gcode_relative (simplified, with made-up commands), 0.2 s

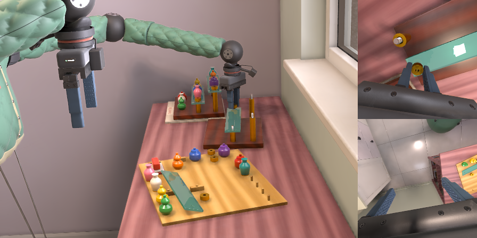R 524 -525 1180, 0 0 -100, 0 100 0, 110. L 846 546 847, 0 0 -100, -64 -77 0, 26. Base. Camera 755 -1461 1463, -6 95 -31, 100 4 -7

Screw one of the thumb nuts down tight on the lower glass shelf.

T2 G91 G1 X-0.2 Y0.2 Z0.6 A0.0 B0.0 C0.0 S8.0
